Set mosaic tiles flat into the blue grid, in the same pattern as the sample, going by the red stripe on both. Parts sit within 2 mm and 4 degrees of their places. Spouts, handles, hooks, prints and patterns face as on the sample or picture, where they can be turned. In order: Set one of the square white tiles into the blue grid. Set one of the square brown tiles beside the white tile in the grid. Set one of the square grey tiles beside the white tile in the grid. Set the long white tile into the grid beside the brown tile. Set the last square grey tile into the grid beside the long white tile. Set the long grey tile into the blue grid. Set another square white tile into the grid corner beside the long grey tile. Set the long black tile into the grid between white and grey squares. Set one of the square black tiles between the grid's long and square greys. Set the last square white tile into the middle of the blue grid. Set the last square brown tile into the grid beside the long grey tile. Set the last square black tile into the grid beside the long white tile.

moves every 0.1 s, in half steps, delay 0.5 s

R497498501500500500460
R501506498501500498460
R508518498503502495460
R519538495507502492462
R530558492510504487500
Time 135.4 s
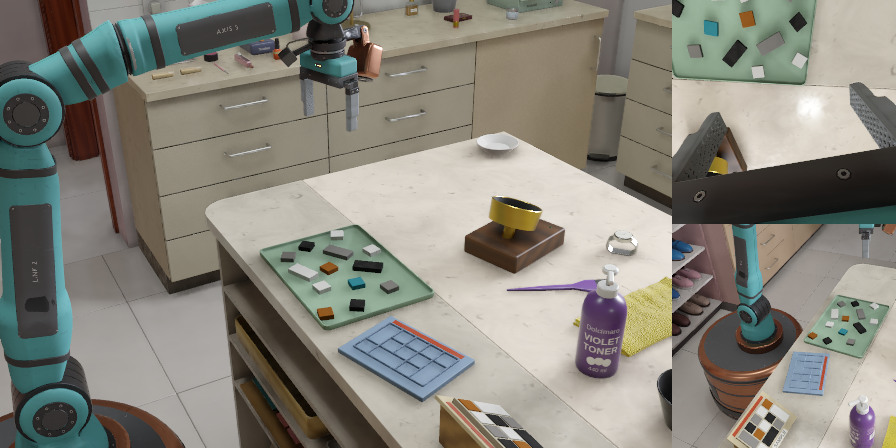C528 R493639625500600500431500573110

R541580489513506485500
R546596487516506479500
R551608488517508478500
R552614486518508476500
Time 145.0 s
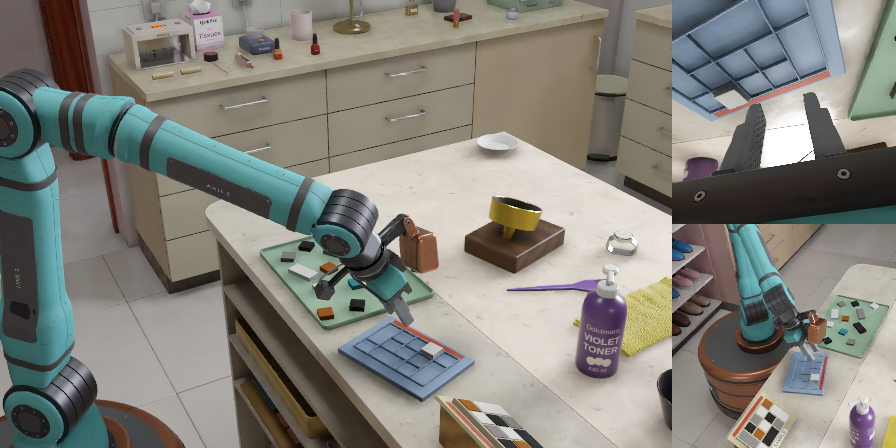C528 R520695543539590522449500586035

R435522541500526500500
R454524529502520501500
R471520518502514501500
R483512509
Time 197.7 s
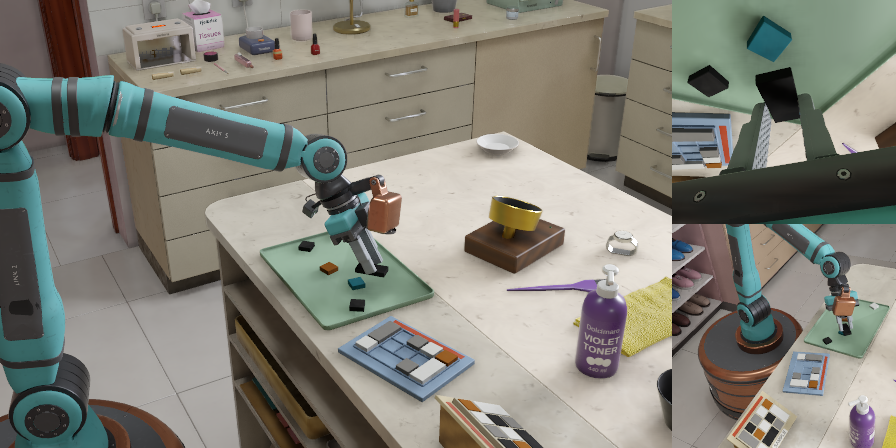C528 R513697581541590483539499592026

R505506374497526501500
R505510387497524501500
R505514404498520499500
R503518423500516500500
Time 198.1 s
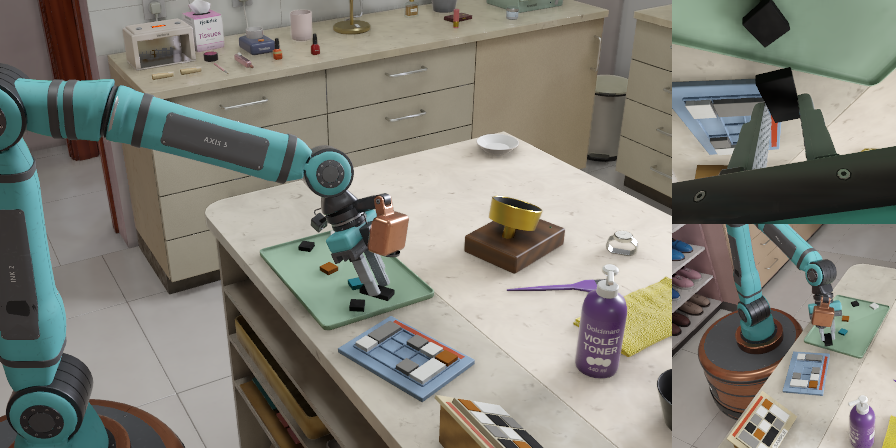C528 R514695557537590477555499584026

R501520445500512500500
R498516467500510500500
R498510483
hold
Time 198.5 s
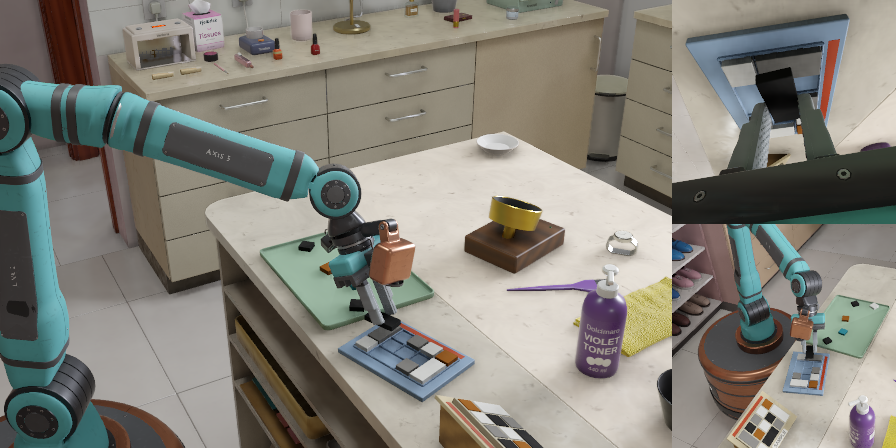C528 R515697539534590472565500576026

hold
hold
hold
R497508501
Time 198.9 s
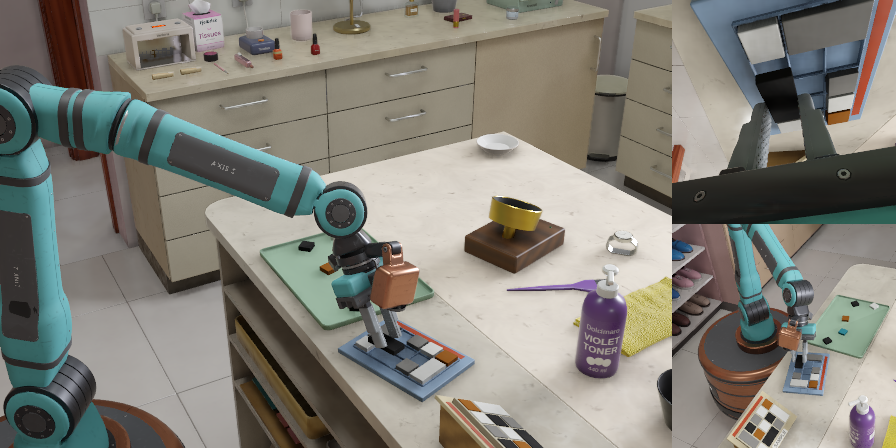C528 R516700528531590469571500571026

R497516501
R497522501
R497520501
hold
R497506501
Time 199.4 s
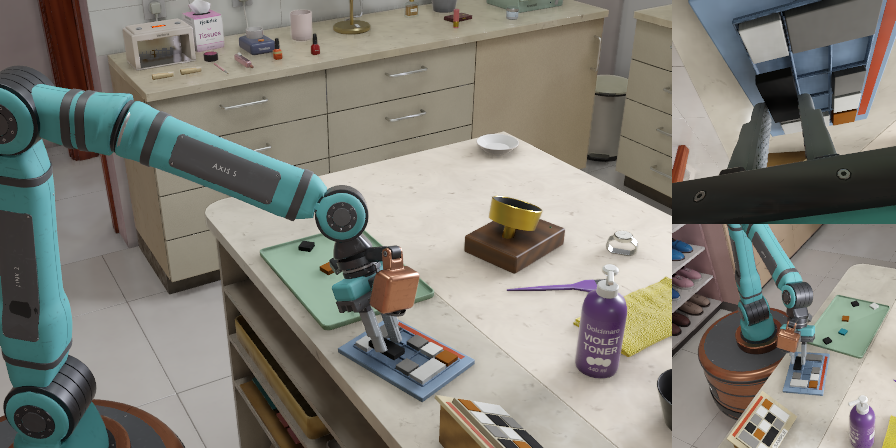C528 R516701527531590469572500570026

hold
hold
R497498501500500500510
R497498501500500500509
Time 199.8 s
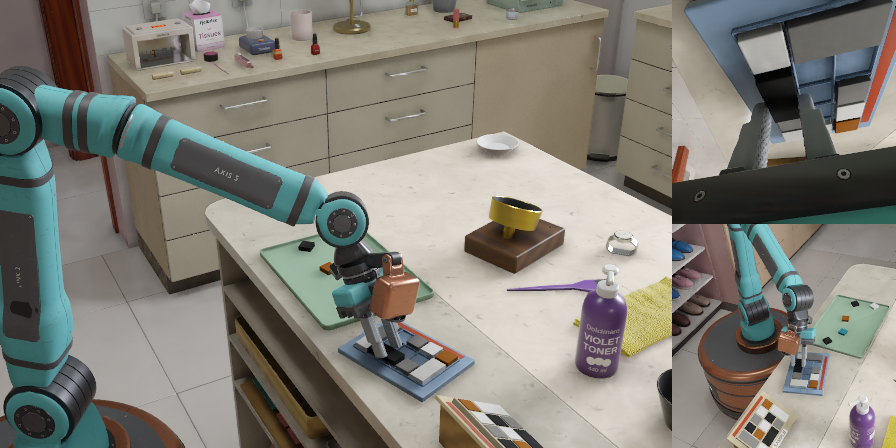C528 R516704527531590469572500570026

hold
hold
R497494501
R496484502
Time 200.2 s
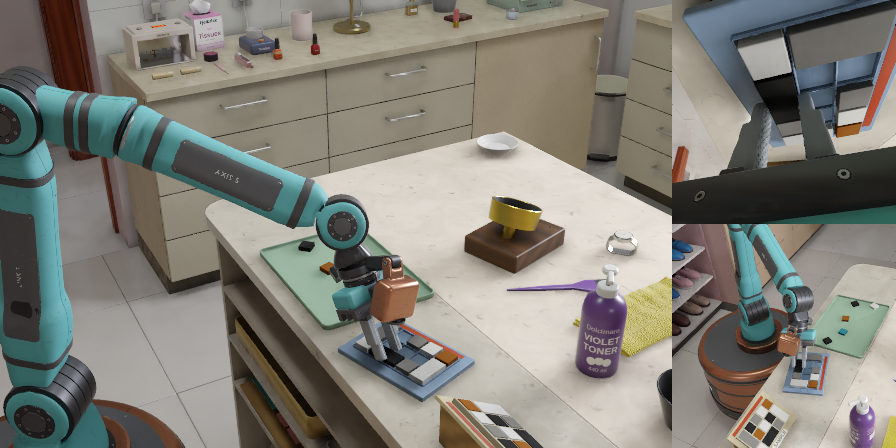C528 R516705527531590469572500570034

R496474507500498500500
R488468525500496500500
R479468548500492500500
R469470574500490500500
R461472595500486500500
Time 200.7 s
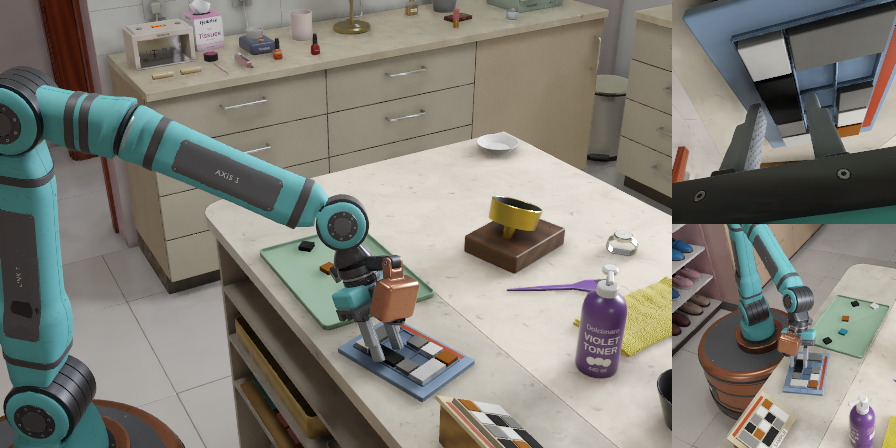C528 R516705528530590469572500570035

R456476613500484500500
R452478624500482500500
R449482634500482500500
R447486638502482501500
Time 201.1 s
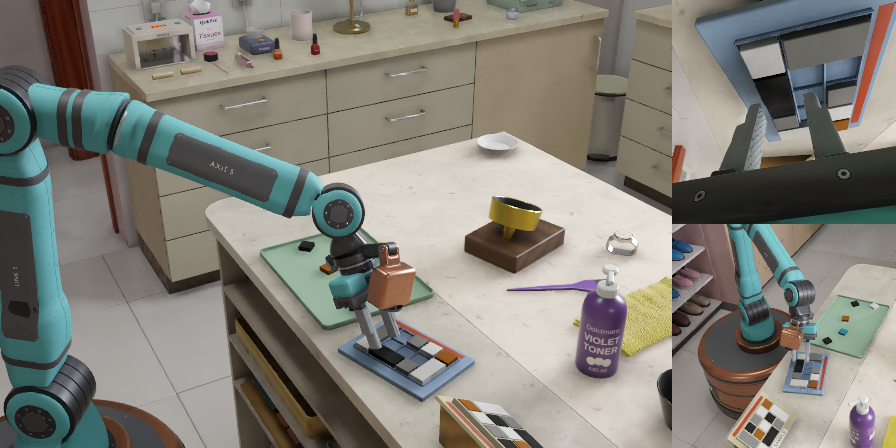C528 R514701532531590470570500572035

R447486638502482501500
R447490638502482501500
R446490639502482501500
R446492639503482499500
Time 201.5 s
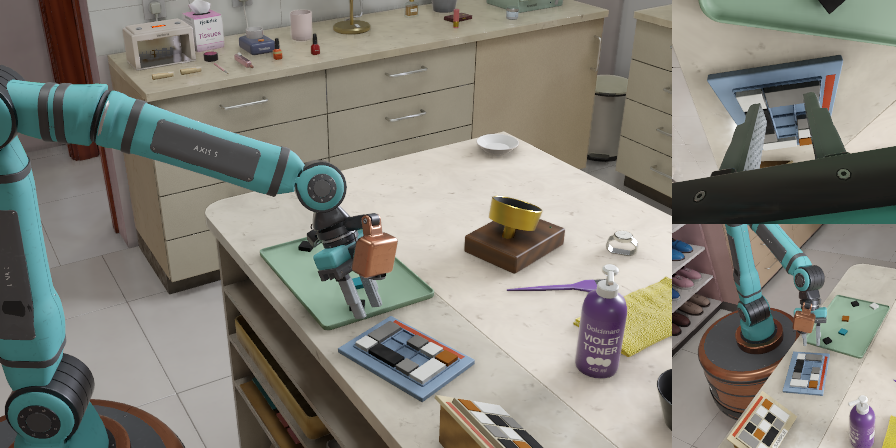C528 R508697550534590472563501577035

R446494639502482501500
R446496639502482501500
R446500639502482501500
R447504638502480501500
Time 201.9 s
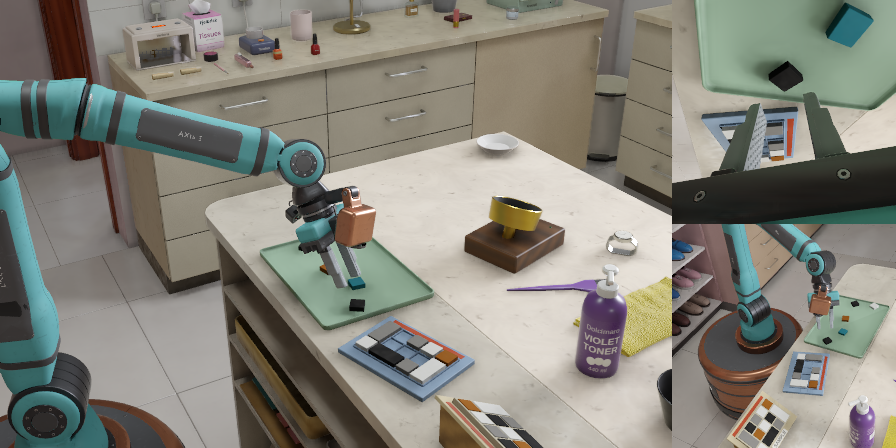C528 R499695572536590475555501583035

R450510632502482501500
R453516623502484501500
R460530602502486501500
R469540579502488501500
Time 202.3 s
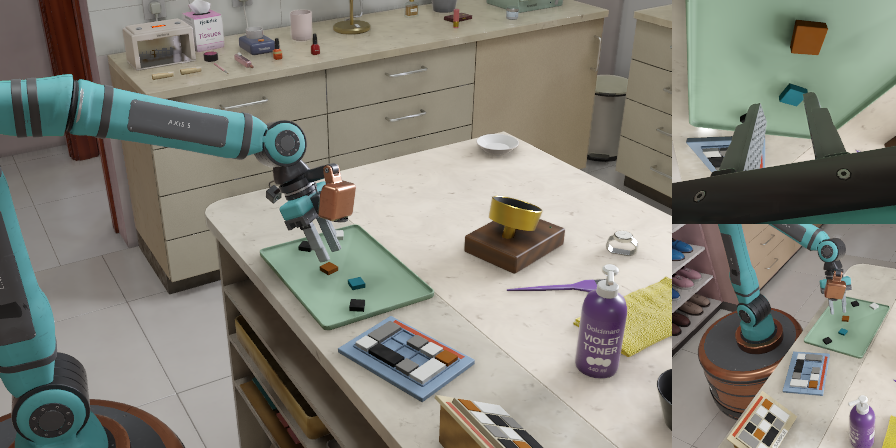C528 R490695598539590479546501589035

R480546551502490501500
R489544528
R496534511
R496524502
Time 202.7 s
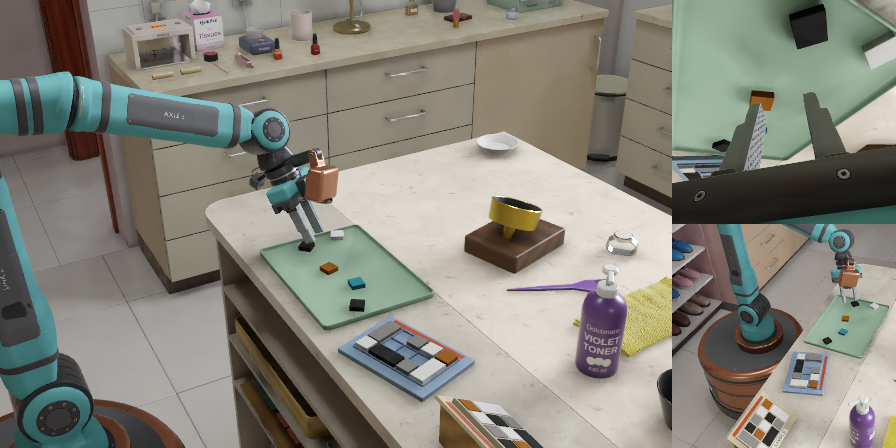C528 R483697616540590483538501592035

R498514499
hold
hold
hold
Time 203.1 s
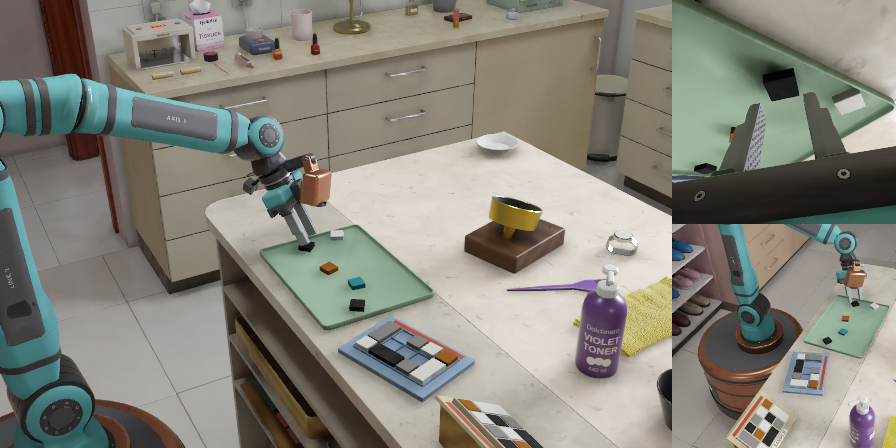C528 R480704624541590485533501594035

hold
R498498499500500500492
hold
R498498499500500500492
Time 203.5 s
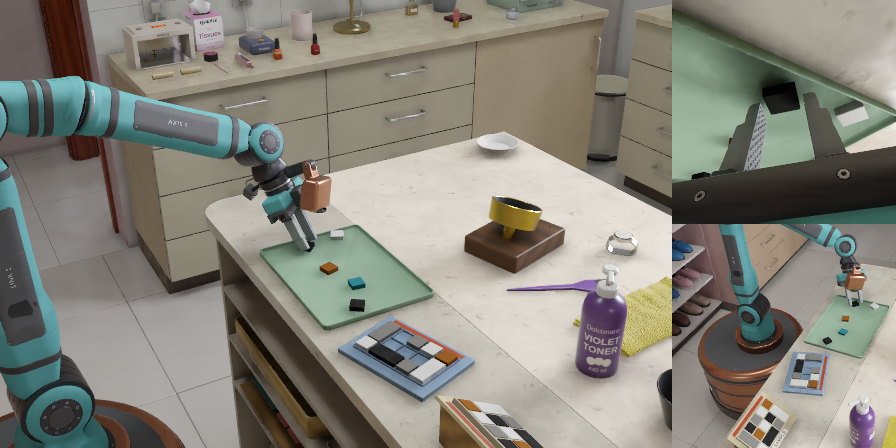C528 R480707624540590485533500594035

hold
R498498499500500500492
hold
R498490499
R498480499
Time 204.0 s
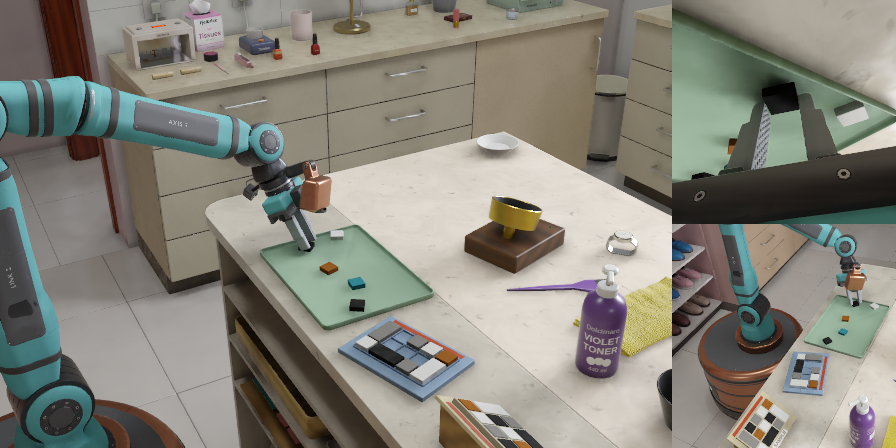C528 R480707624540590485533500594026

R505468487501504498500
R515460469501506498500
R527460444500510500500
R539464421500512500500
R550470400500516500500
R559474384498518499500
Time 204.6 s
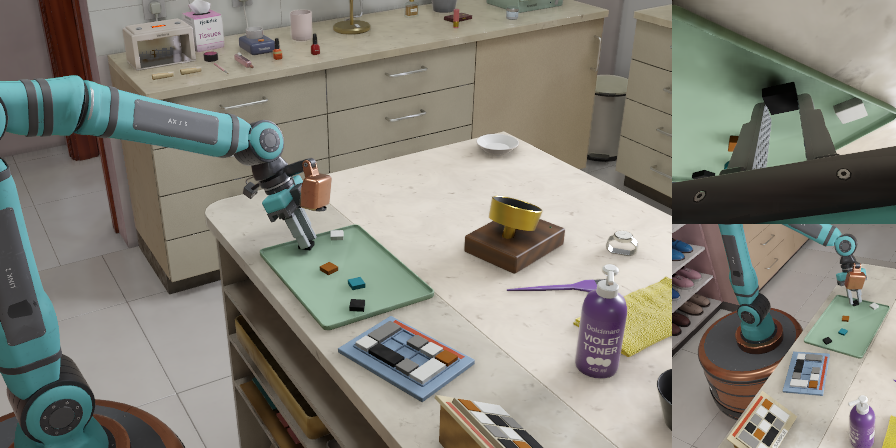C528 R480704624540590485533500594026

R564480376498520499500
R567482370498520499500
R568486369498520499500
R568490366498520499500
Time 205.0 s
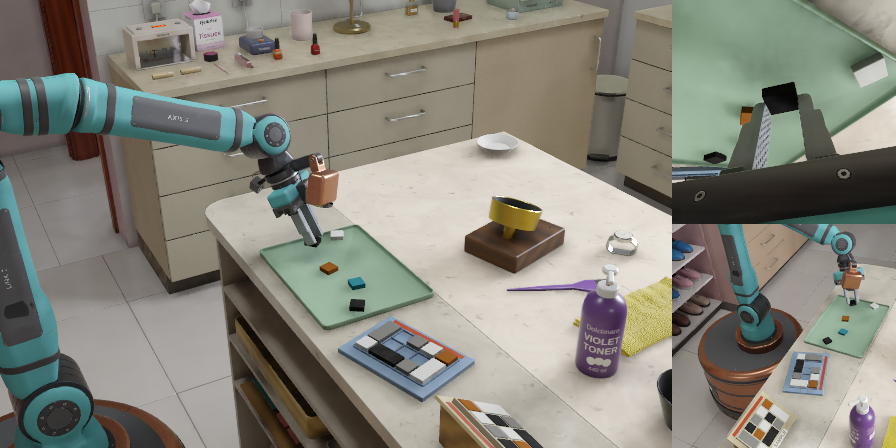C528 R485699615539590484538500592026

R568494366498520499500
R567496368498520499500
R567498368498520499500
R568500369498522499500
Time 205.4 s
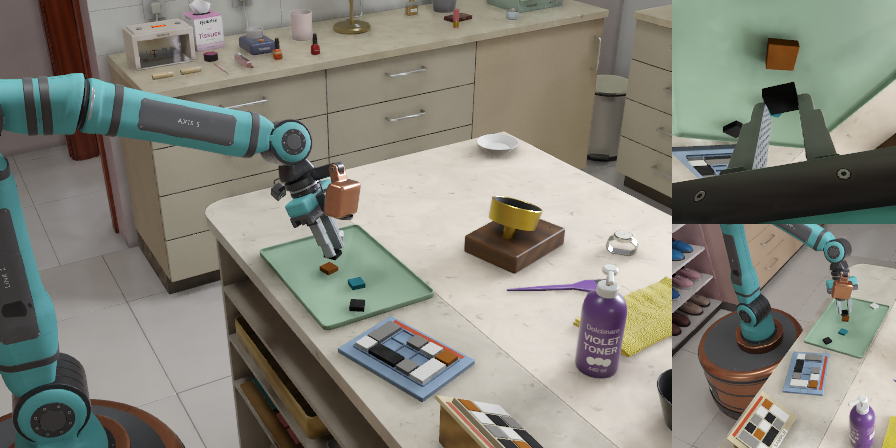C528 R495696596537591480548500588026

R566504372498520499500
R562508379498518499500
R554510390498516499500
R546514407498516499500
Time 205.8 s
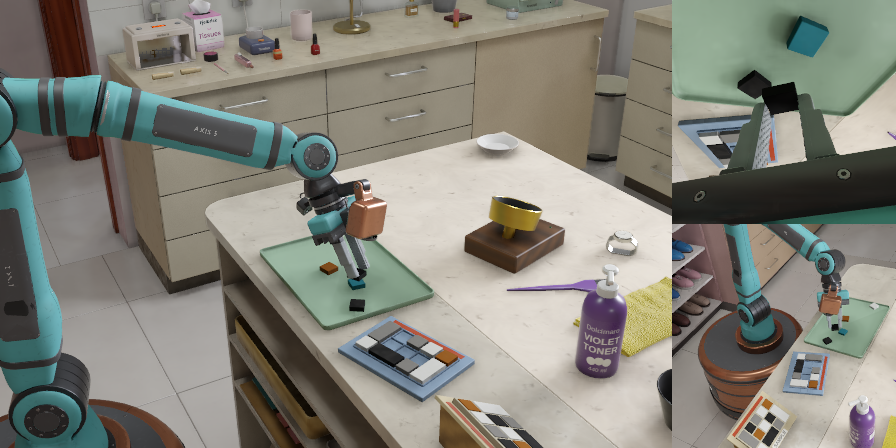C528 R507695574535591476557500582026

R537516427499512497500
R525520448498510499500
R515518465
R507510483500504500500
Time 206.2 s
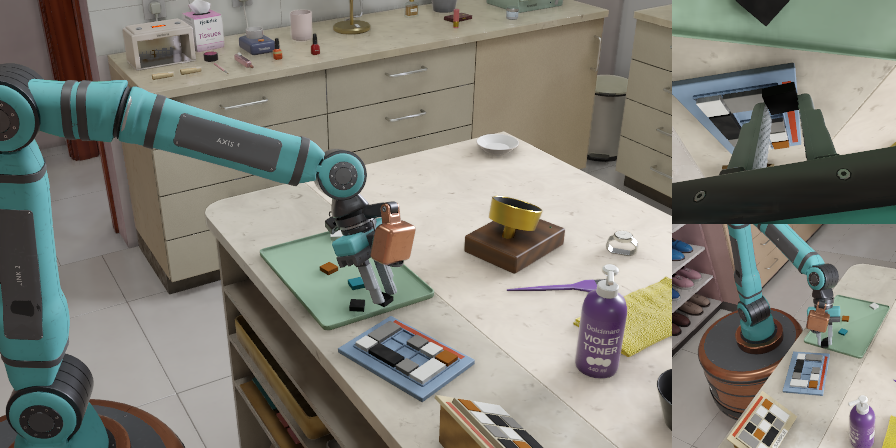C528 R517697554532591472566500575026

hold
hold
hold
R498508499
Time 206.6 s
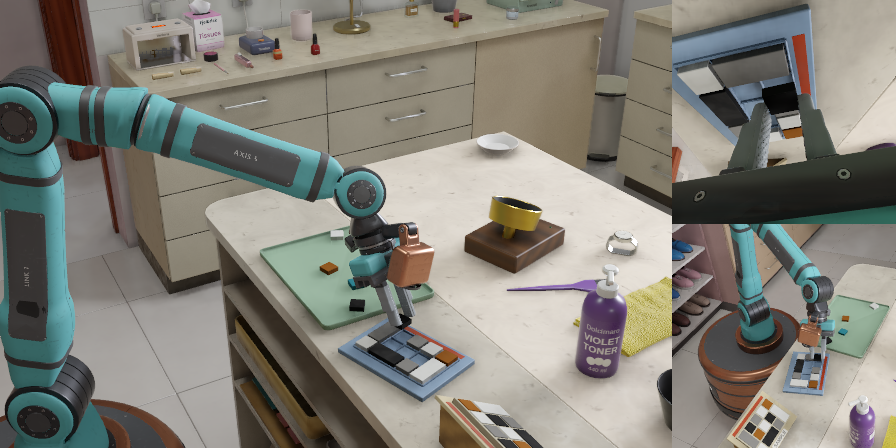C528 R524700542530590470571500571026

R497518498
R497522498
R498520499
R497514501
R497506501
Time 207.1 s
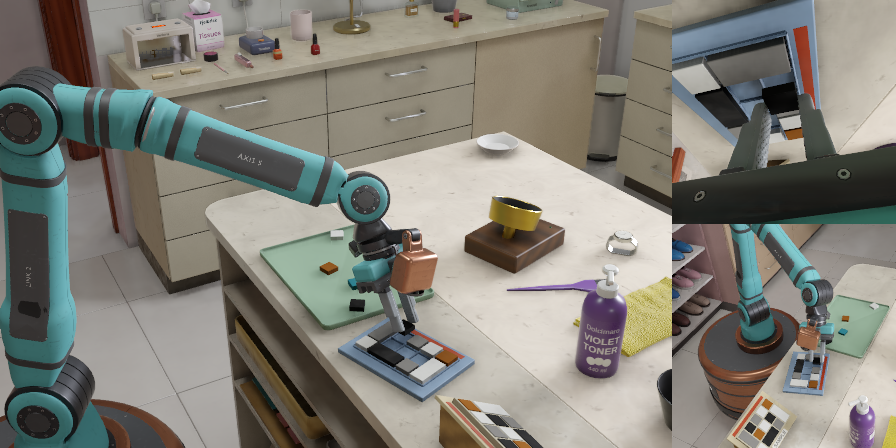C528 R524701541530590469572500570026

hold
hold
R498498499500500500510
R498498499500500500509
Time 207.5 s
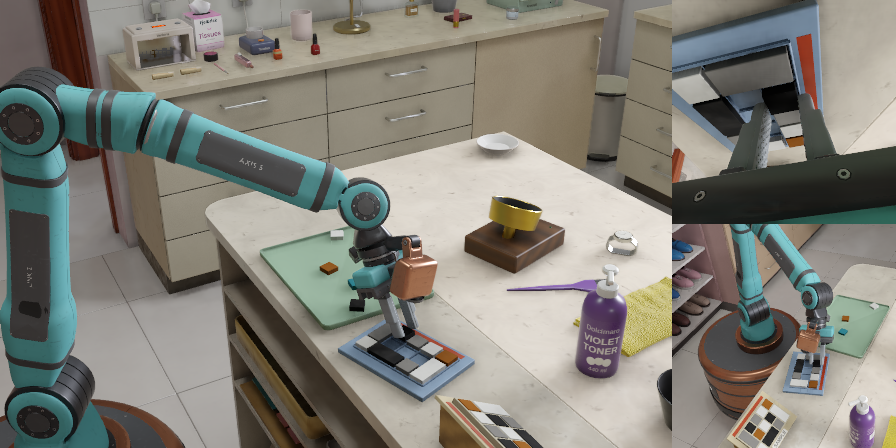C528 R524704541530590469571500570026

hold
hold
R497490501
R496480502501498498500
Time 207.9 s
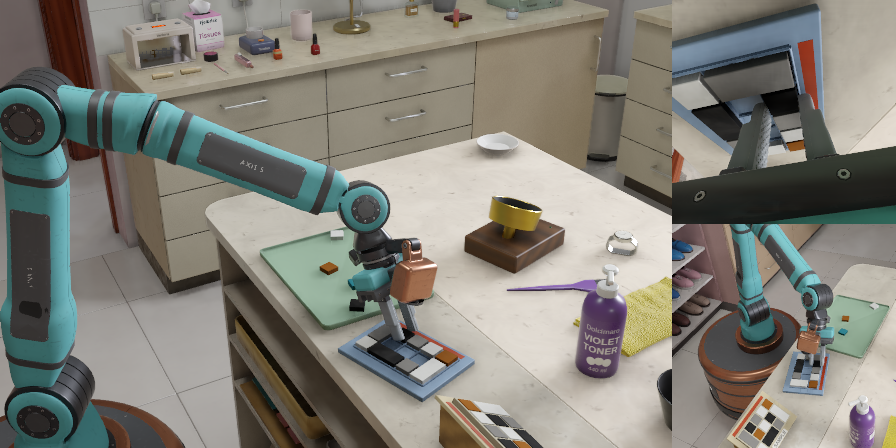C528 R524705541530590469571500570027

R493470517501494498500
R486466536500490500500
R479468562500484500500
R473470584500480500500
R466474603500476500500
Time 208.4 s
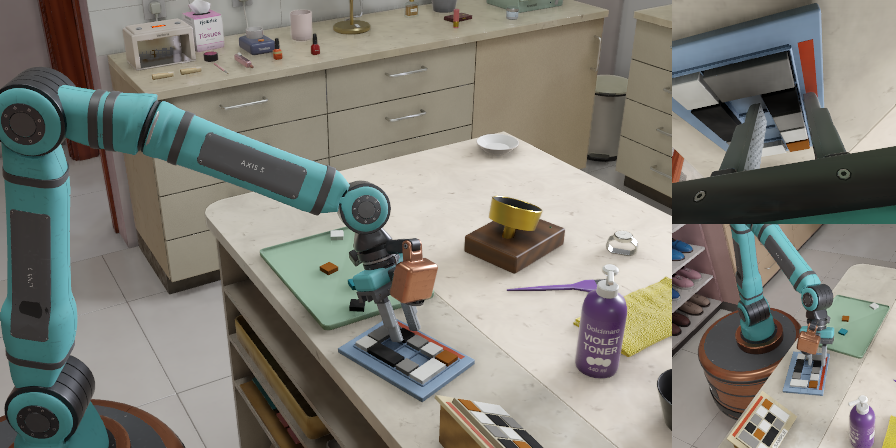C528 R524705541530590469571500570035

R463476617500472500500
R460478627501470498500
R458482633501468498500
R457484635501468498500
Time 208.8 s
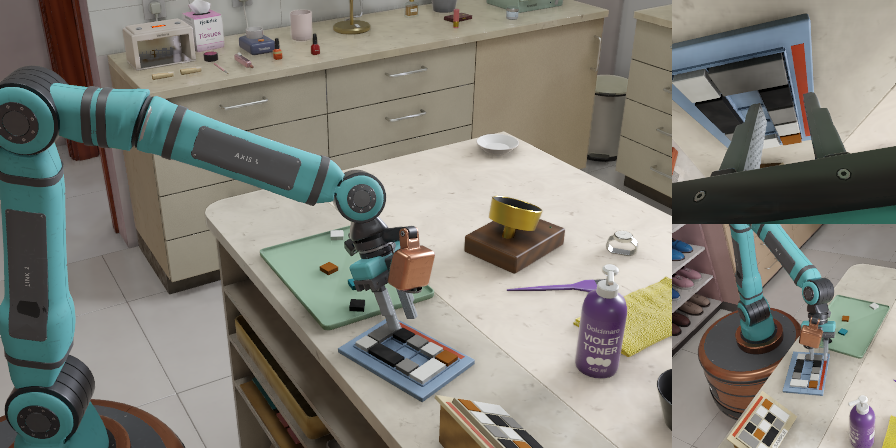C528 R523701545531590471568500573035

R458488637500468500500
R458490637500468500500
R456492636500466500500
R456492636503466499500
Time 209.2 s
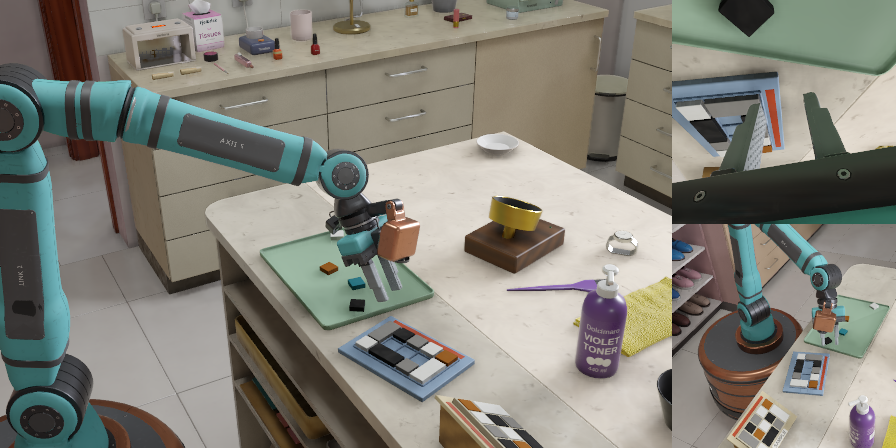C528 R518697563535590475557500582035

R456494638503466499500
R456496638502468501500
R456500638500468500500
R457506635500468500500
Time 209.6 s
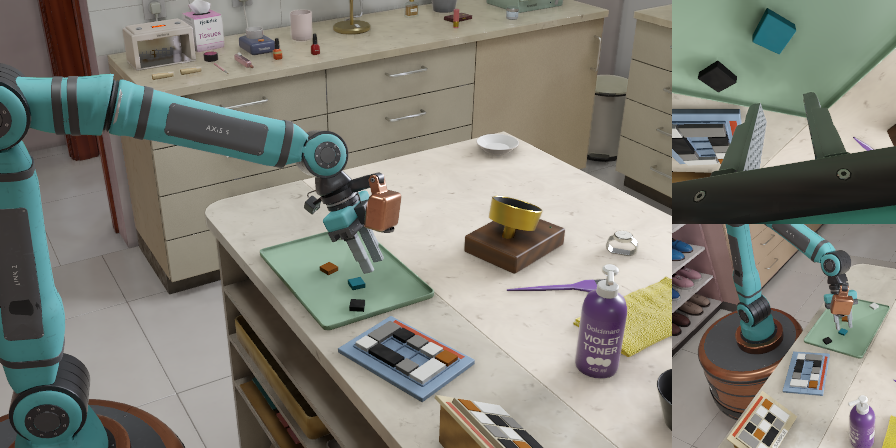C528 R511695585540590481541500591035

R460512627500470500500
R464522611502472501500
R472534590503476499500
R480544563503482499500
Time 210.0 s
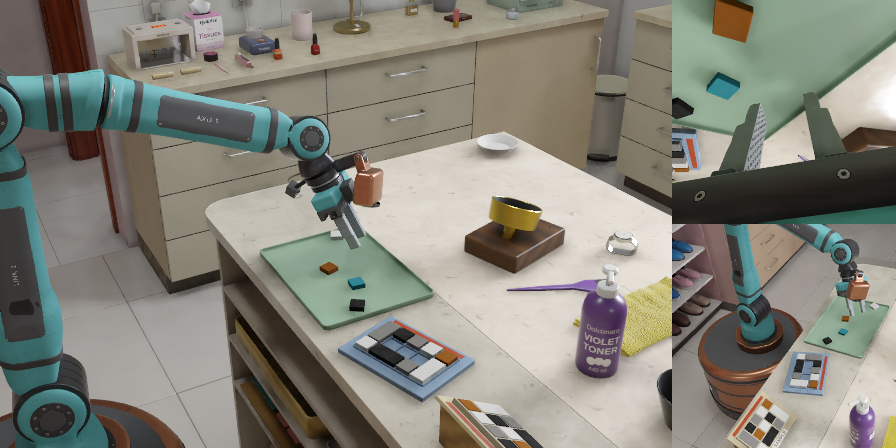C528 R505694607543590489524500597035

R486546536502488501500
R493538517
R497530505
R497518501
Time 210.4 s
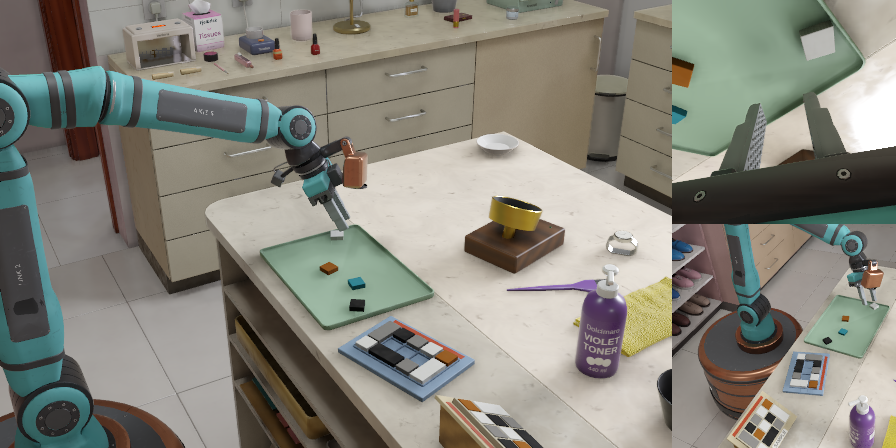C528 R498696628544590496507501600035

hold
R498502499
hold
hold
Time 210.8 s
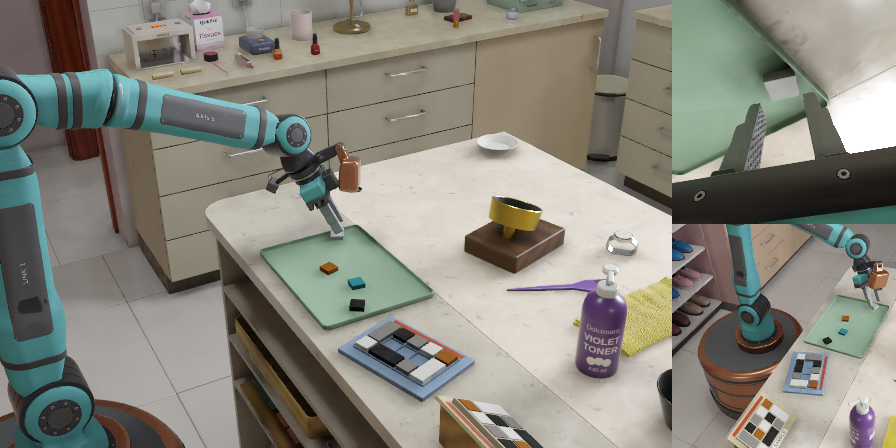C528 R496703636544590500499500600035

R498500499500500500492
hold
hold
R500498500500500500492
hold
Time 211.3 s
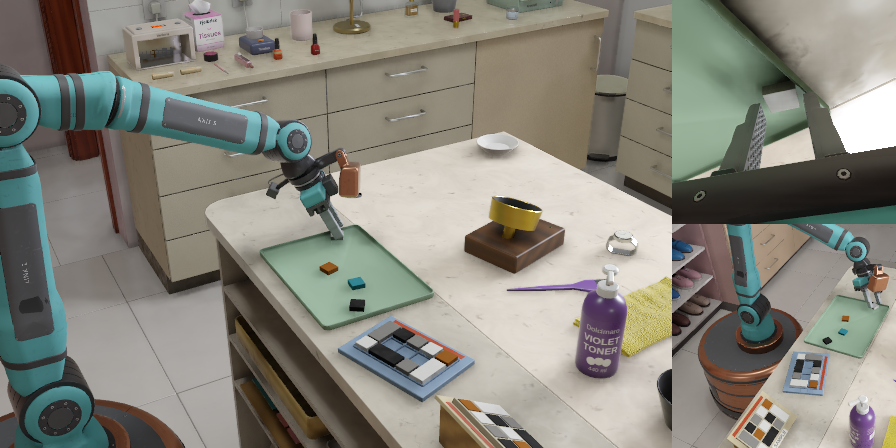C528 R496706636544590501499500600035

hold
R498492499
R499482497499498497492
R501470487499496497500
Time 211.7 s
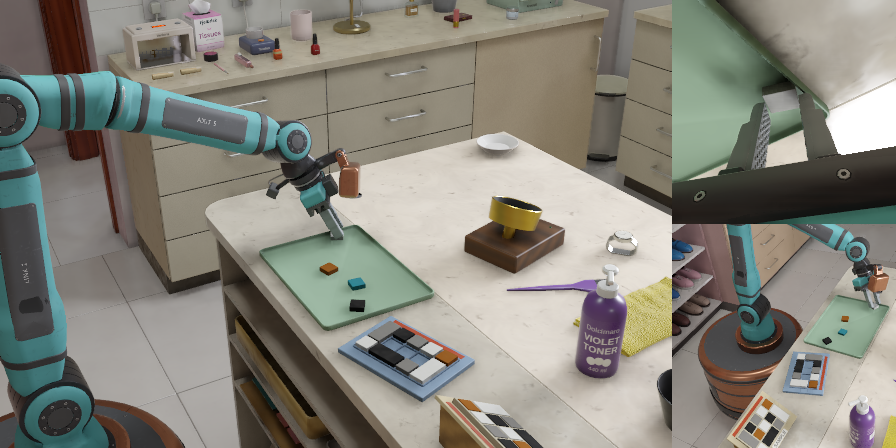C528 R496706636544590501499500600027

R506462469500492500500
R513462445500486500500
R520466421500482500500
R524470401500480500500
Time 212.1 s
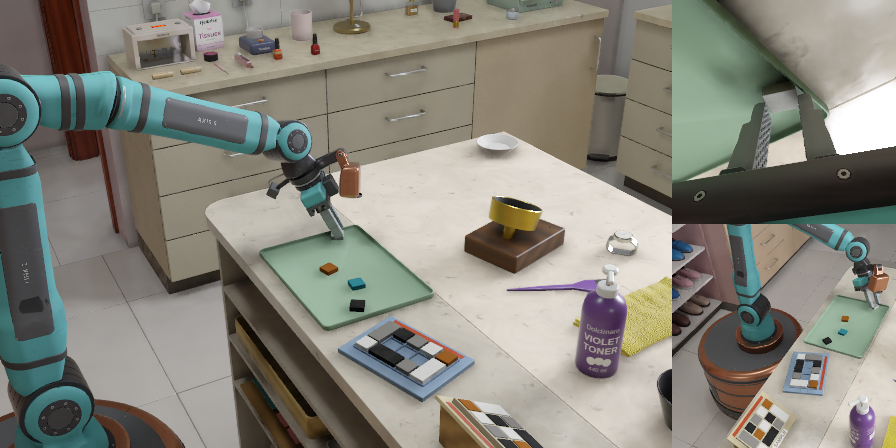C528 R496705636544590501498500600026

R528474387500478500500
R533480378498476499500
R534484372498474499500
R533486369498474499500
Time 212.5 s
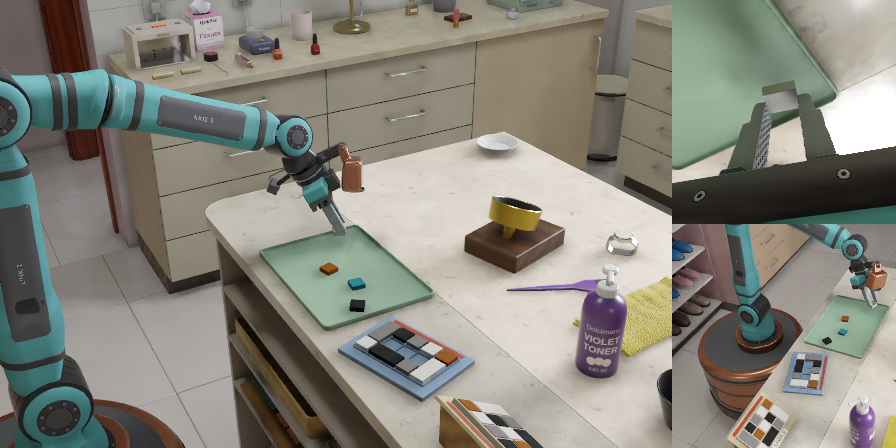C528 R497700631544590503493500600026

R533486369498474499500
R533490369499474497500
R533492369498474499500
R533494369500474500500
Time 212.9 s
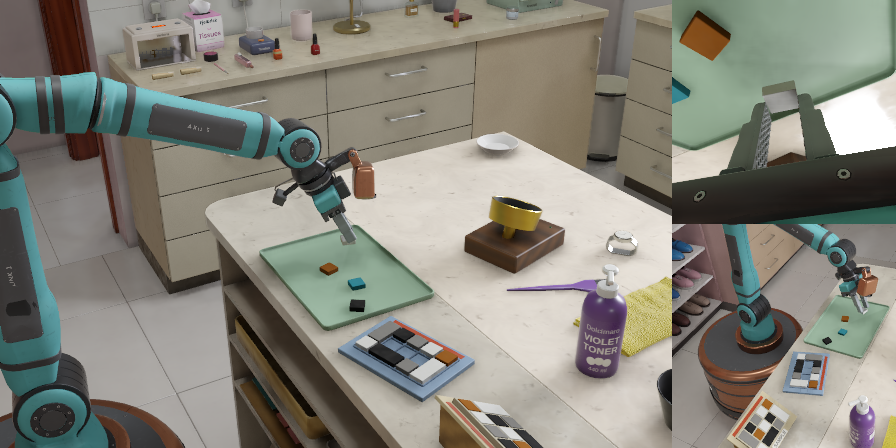C528 R502697613543590509481500598026

R533494369500474500500
R533496369500472500500
R532498368498472499500
R532500368498474499500
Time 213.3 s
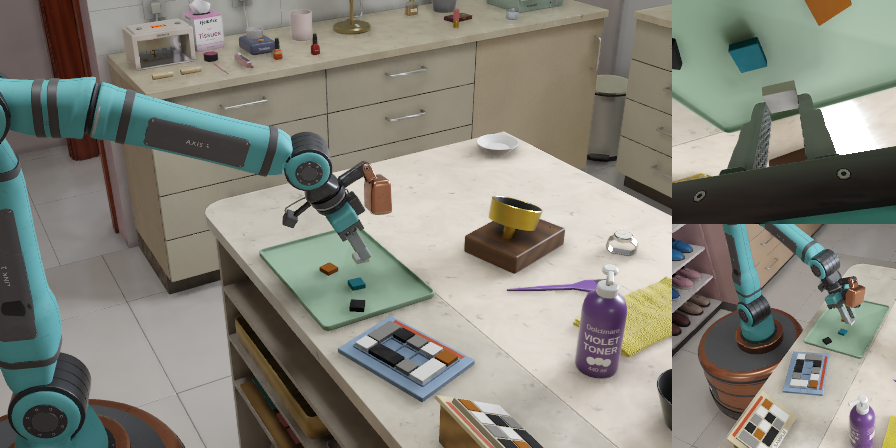C528 R509695589541590516465500593026

R533504369498474499500
R531506373498474499500
R529510381500476500500
R526510395500478500500
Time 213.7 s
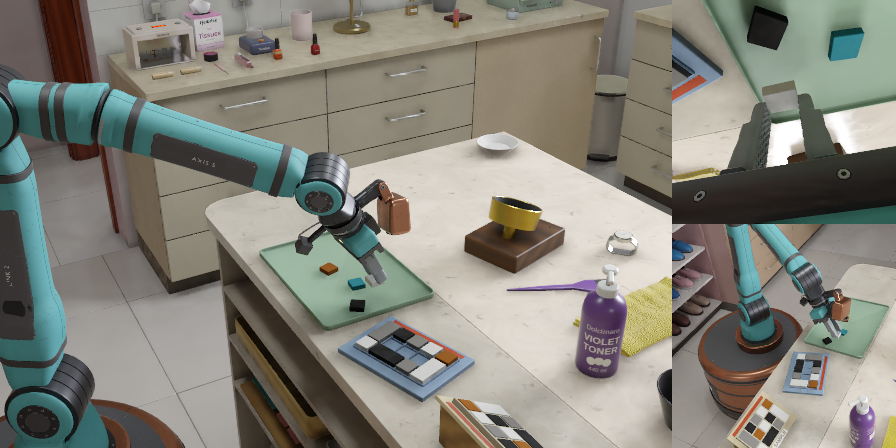C528 R514695571539590521452499588026

R522512409500482500500
R517514427498484499500
R512516447498488499500
R505514466
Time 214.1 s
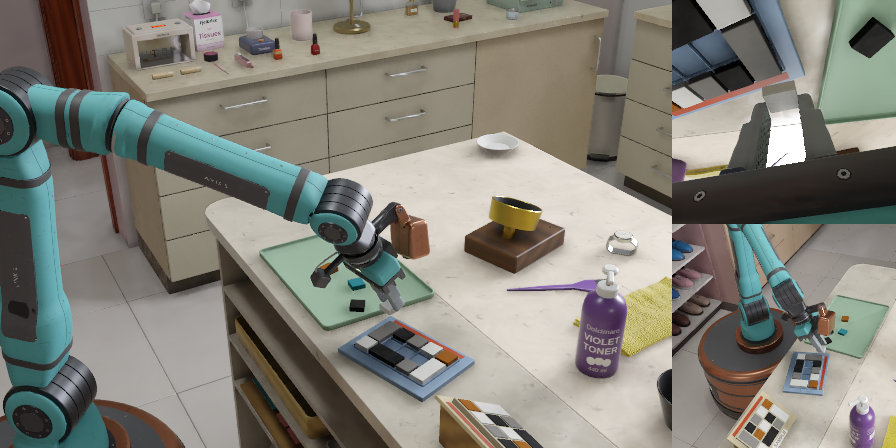C528 R520696550535590527440500580026

R502510485500496500500
R500504493
hold
hold
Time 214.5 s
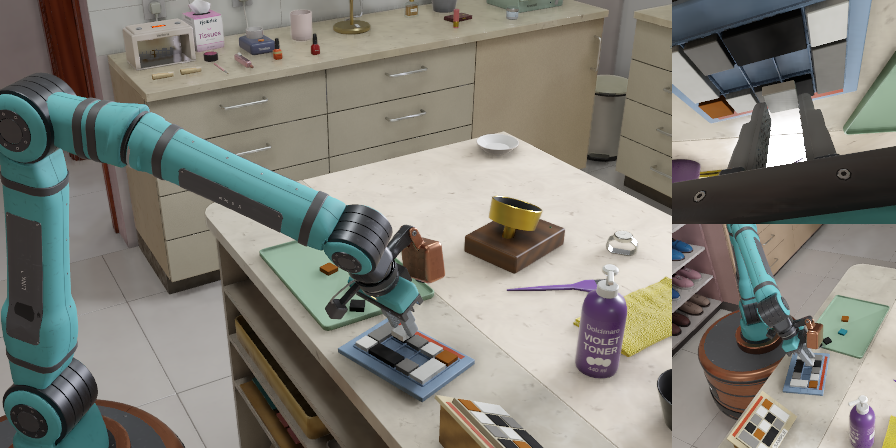C528 R524698535532590530432500573026

hold
R496506500
R496516500
R496522500
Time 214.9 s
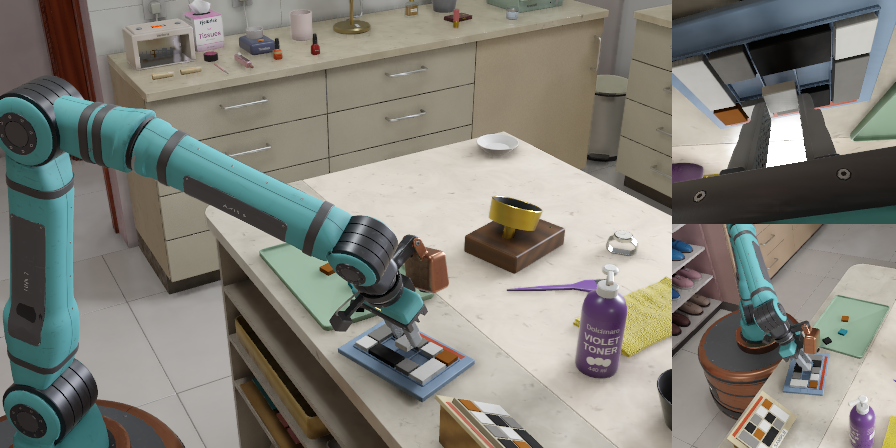C528 R524700532532590531430500571026

R497520501
R497512501
hold
hold
hold
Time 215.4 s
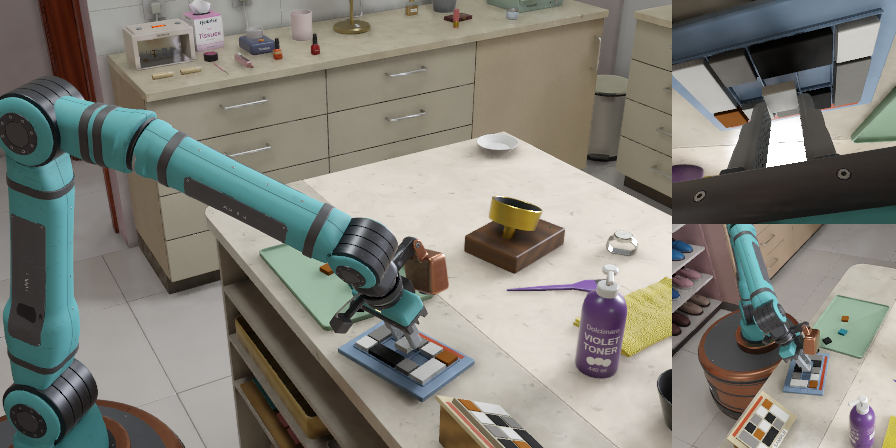C528 R524702532532590531430500571026

hold
R497498501500500500510
R497498501500500500509
hold
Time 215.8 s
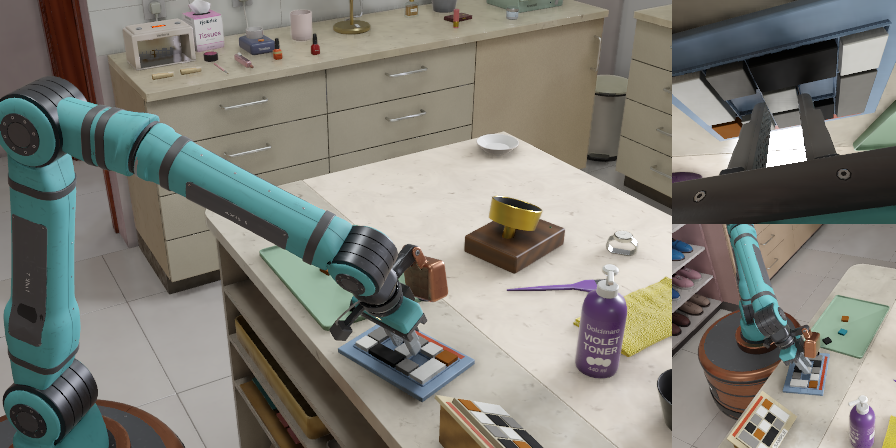C528 R524704532532590531430500571026

hold
R497490501
R496480502
R492470514
R483464534500502500500
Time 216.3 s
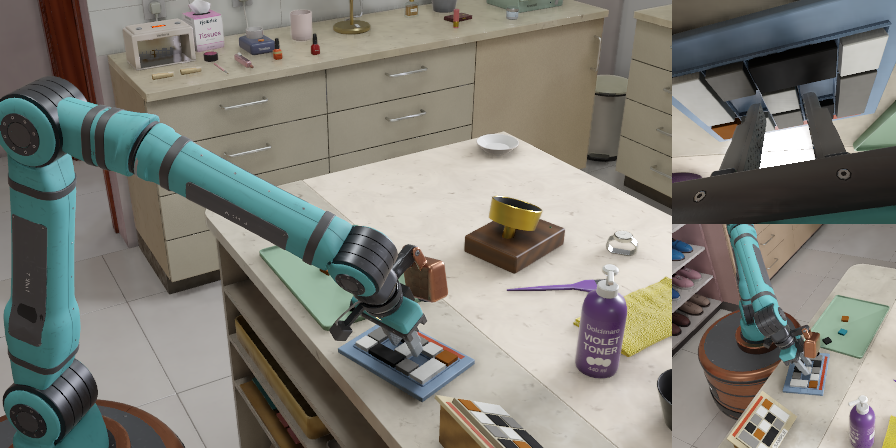C528 R524705532531590531430500571035

R471464559
R461468581500502500500
R451470601
R443476615500502500500
R440478625500504500500
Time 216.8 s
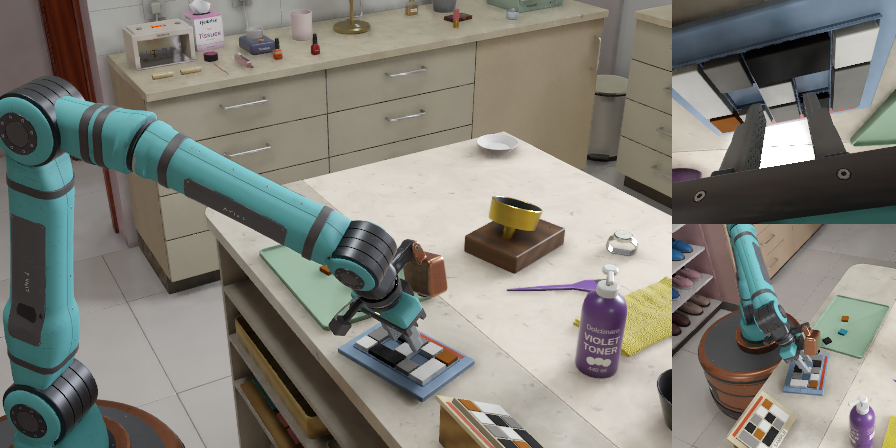C528 R524702533531590531430500571035

R437482630
R436486632
R436490632500502500500
R436494632
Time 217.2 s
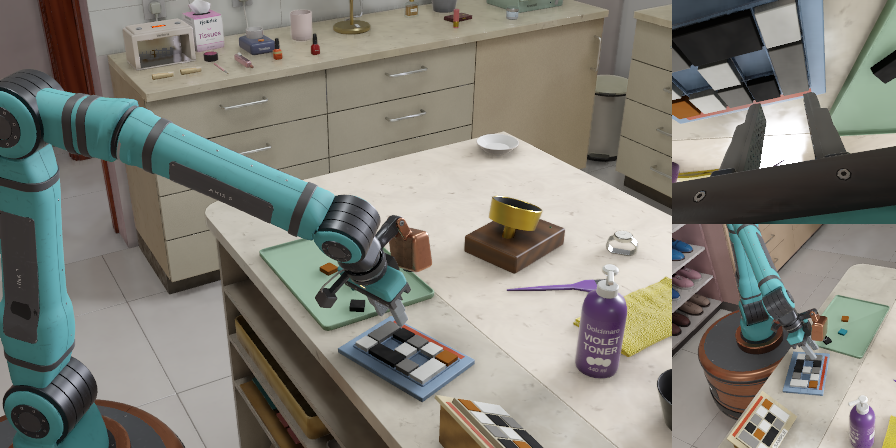C528 R518697546532590530431500572035

R438496633500502500500
R437502630500502500500
R441508623
R448520606502502501500
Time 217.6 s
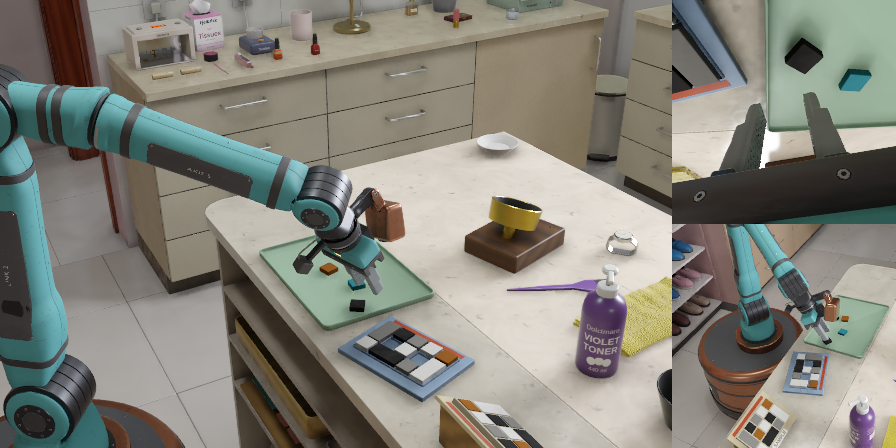C528 R508695567532590529432500573035

R459534585502502501500
R471544559
R483548534
R491540516
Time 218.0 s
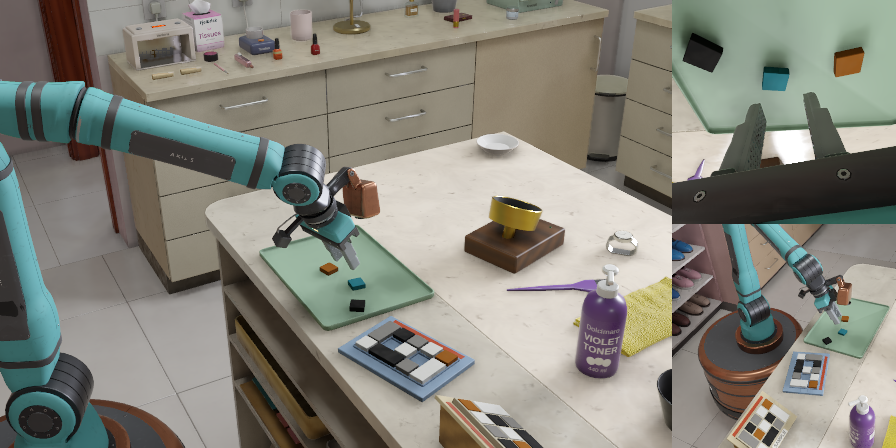C528 R497695591532590528433501575035

R495530504
R497520501
hold
hold
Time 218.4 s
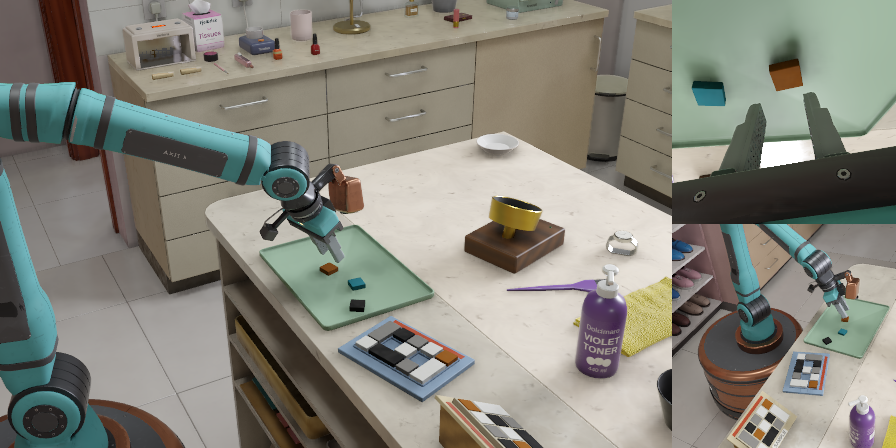C528 R492702602532590528434500575035

hold
hold
R498498499500500500492
hold
